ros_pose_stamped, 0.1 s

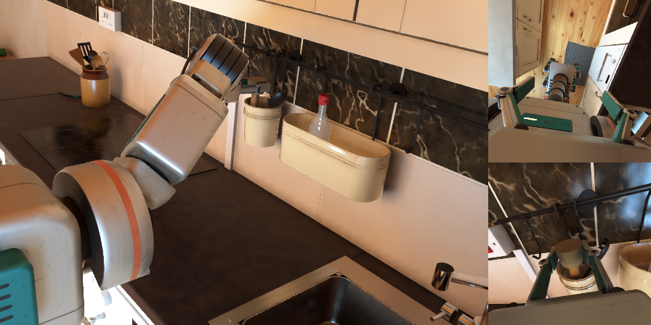R 471 -954 373, 11 -99 -9, -99 -11 0, 51. L 339 -49 450, 0 0 -100, 0 -100 0, 144. Camera -613 28 784, 68 -60 -41, -63 -77 9
right_pose: {position: {x: 0.4707, y: -0.9538, z: 0.3731}, orientation: {x: 0.550, y: -0.493, z: 0.503, w: 0.449}}
right_gripper: {position: 0.0510}
left_pose: {position: {x: 0.3391, y: -0.0491, z: 0.4501}, orientation: {x: 1.000, y: 0.001, z: 0.002, w: 0.001}}
left_gripper: {position: 0.1440}

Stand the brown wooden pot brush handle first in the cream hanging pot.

right_pose: {position: {x: 0.4701, y: -0.9531, z: 0.3491}, orientation: {x: 0.550, y: -0.494, z: 0.502, w: 0.449}}
right_gripper: {position: 0.0413}
left_pose: {position: {x: 0.3393, y: -0.0486, z: 0.4502}, orientation: {x: 1.000, y: 0.001, z: 0.001, w: 0.001}}
